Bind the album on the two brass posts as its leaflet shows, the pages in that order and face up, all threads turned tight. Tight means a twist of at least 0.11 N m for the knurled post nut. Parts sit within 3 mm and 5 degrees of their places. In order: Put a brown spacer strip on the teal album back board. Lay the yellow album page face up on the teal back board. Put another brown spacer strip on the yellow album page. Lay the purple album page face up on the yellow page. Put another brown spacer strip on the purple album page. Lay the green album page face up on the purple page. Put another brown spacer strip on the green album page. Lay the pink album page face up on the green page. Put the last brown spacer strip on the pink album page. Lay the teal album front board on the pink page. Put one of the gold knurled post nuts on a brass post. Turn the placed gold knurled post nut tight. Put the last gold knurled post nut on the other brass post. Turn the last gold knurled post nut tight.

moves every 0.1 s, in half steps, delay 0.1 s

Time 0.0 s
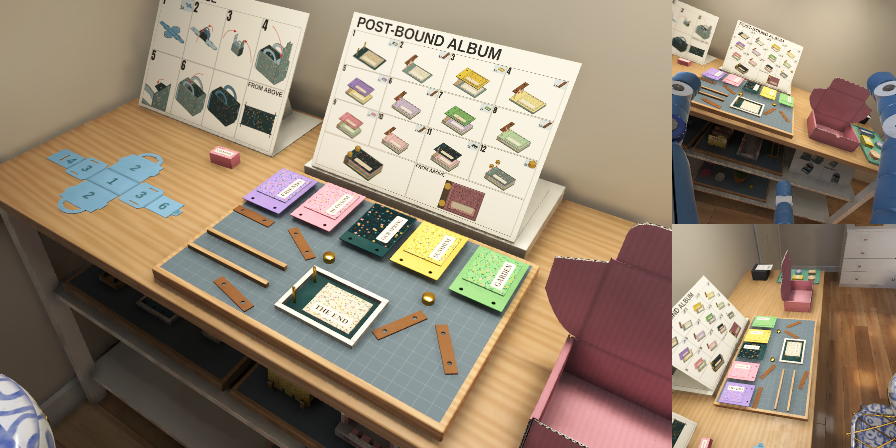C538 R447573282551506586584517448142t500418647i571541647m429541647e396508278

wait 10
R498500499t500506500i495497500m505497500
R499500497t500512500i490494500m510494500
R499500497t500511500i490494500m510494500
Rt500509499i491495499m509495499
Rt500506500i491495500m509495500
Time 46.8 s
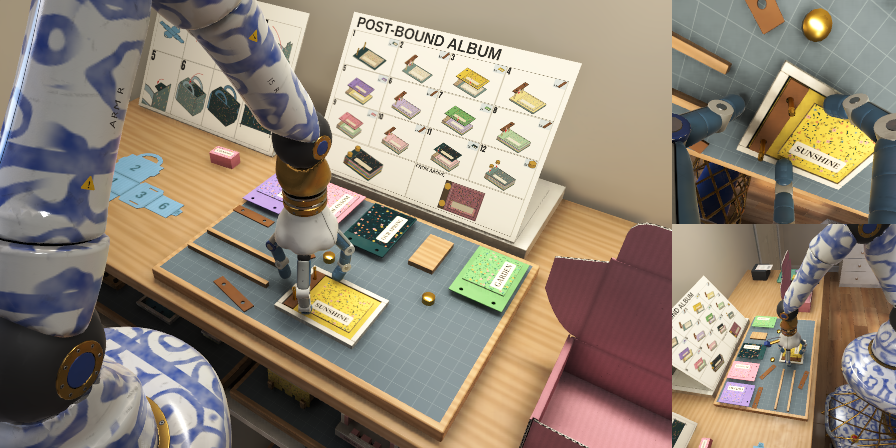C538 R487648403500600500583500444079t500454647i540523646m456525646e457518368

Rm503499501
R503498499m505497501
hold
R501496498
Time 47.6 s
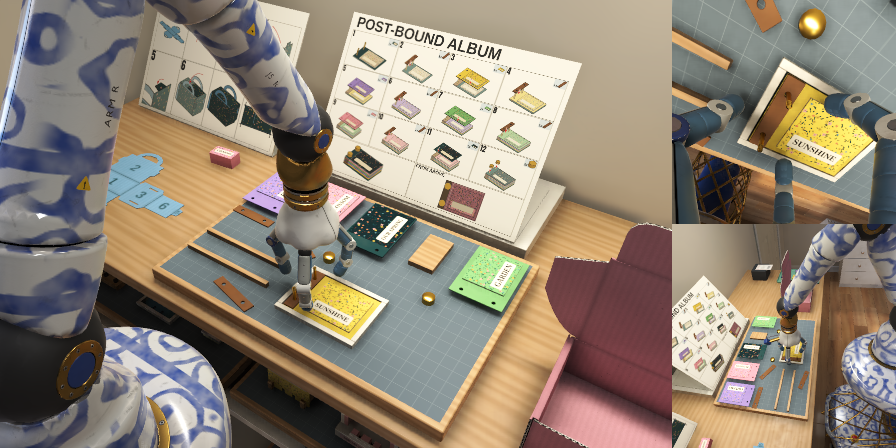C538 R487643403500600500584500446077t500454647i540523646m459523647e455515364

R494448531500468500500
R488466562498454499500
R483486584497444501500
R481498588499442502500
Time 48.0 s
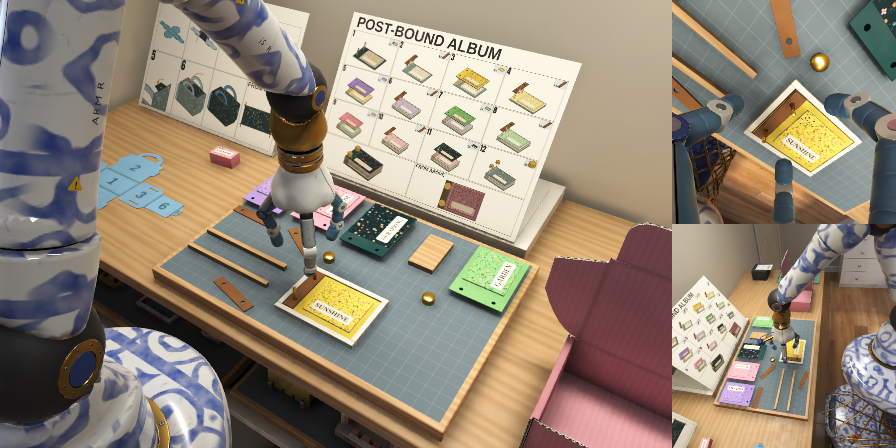C538 R485635412501600500595499469077t500454647i540523646m459523647e453514363

R482502589500442500500
R481504590500440500500
R479504591502440501500
R481504590502440501500
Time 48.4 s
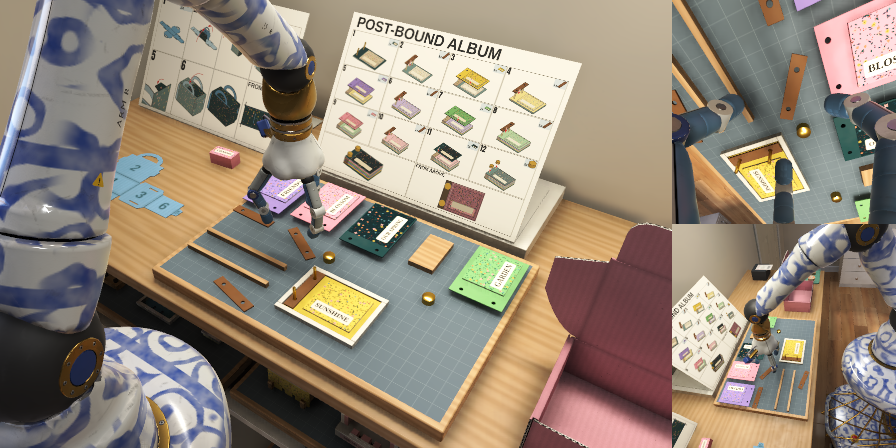C538 R481635431500600499599500513077t500454647i540523646m459523647e455520372

R481504590502442501500
R481504590502442501500
R481502588503442499500
R481502588503442499500
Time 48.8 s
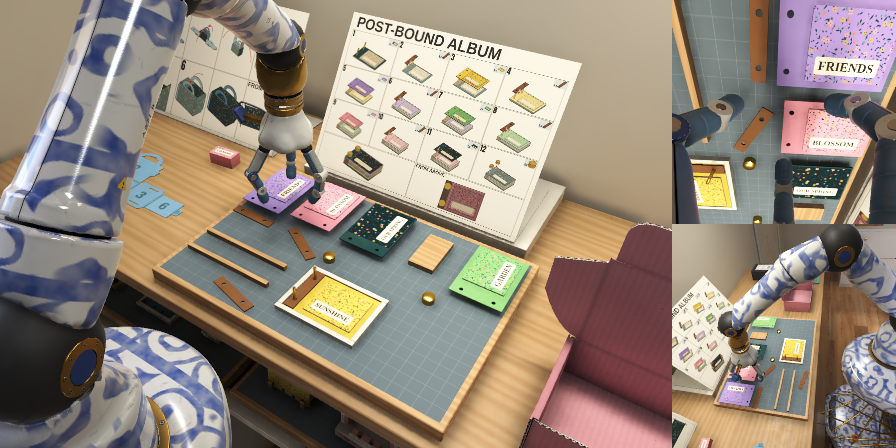C538 R476636450500600499584501554077t500454647i540523646m459523647e457530382

R482510582502446501500
R484522569500456500500
R489524549501470498500
R493522528503486499500
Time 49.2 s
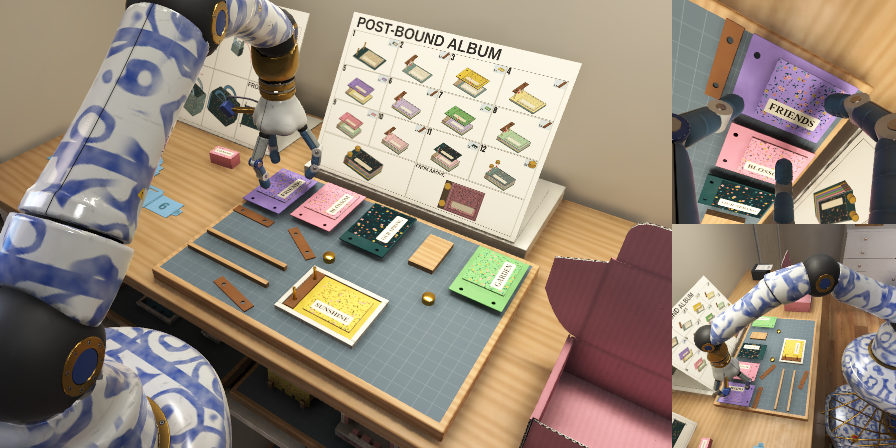C538 R472639466500600498559501581077t500454647i540523646m459523647e458543392

R498514512
R500506504
hold
hold
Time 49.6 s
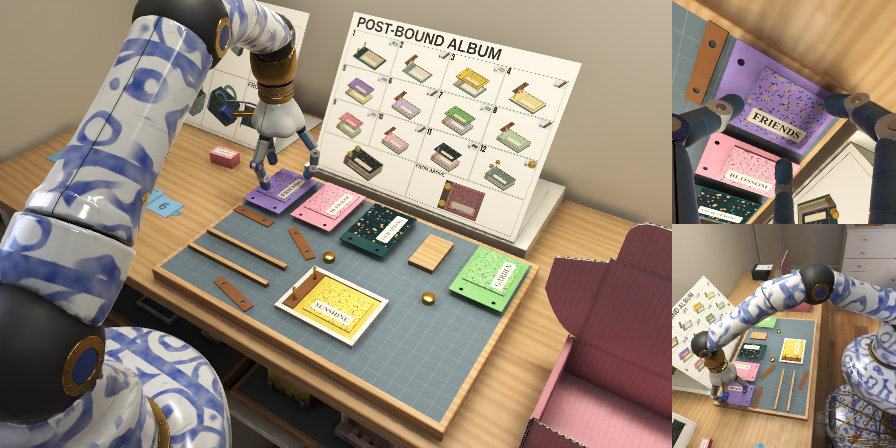C538 R472641469500600499556500583077t500454647i540523646m459523647e458548395

hold
R500502500
R502506501500498500500
R502508501
R503510499
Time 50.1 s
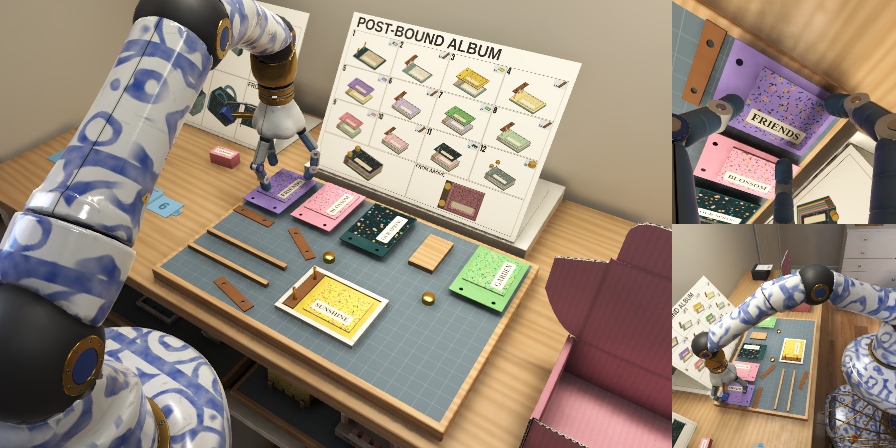C538 R472642469500600500555500583077t500454647i540523646m459523647e458548395

R501510498
R500508500
R500508500
R500508500
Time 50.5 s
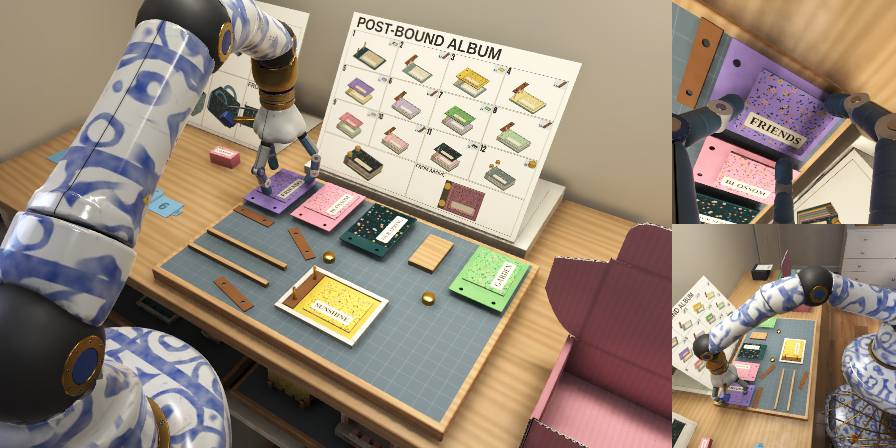C538 R472644469500600500555500583077t500454647i540523646m459523647e458550396

R500510500
R500510500
R500510500
R500510500
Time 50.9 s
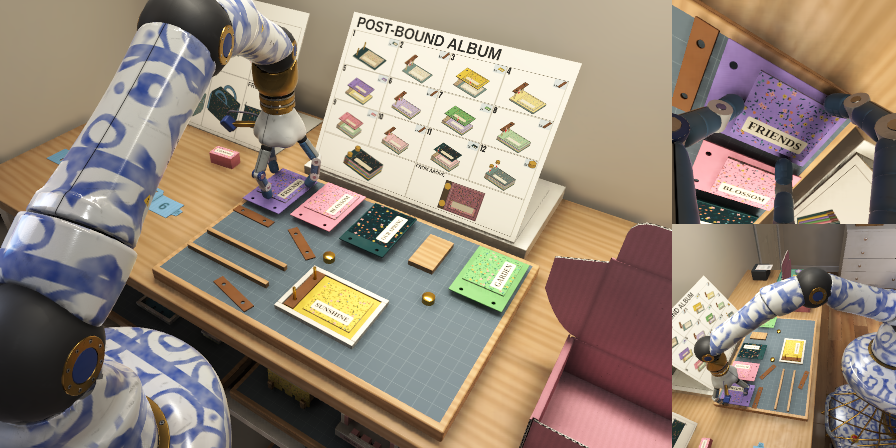C538 R472647469500600500555500583077t500454647i540523646m459523647e459551396

hold
R500500500m501500500
hold
Ri499501500
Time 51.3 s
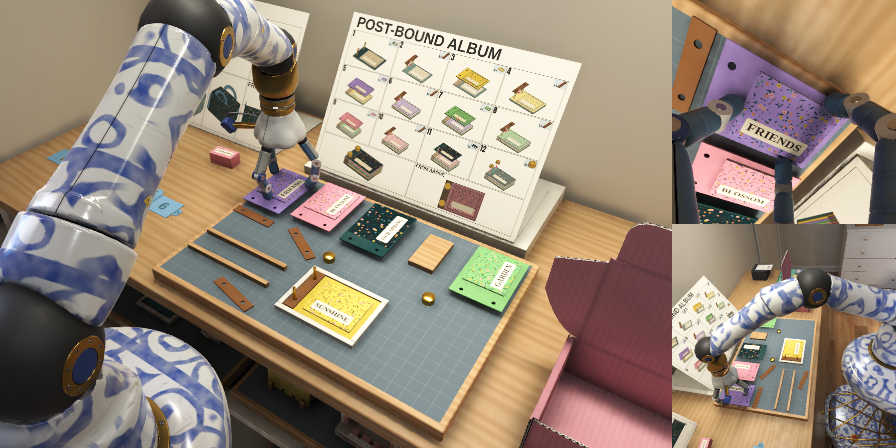C538 R472647469500600500555500583076t500454647i540523646m459523646e459551396

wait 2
R501500498i500500501
Rt500504500i496498500m504498500
Rt500505500i496497500m504498500
R500498500t500505500i496497500m504498500
Rt500499500i496497500m504498500
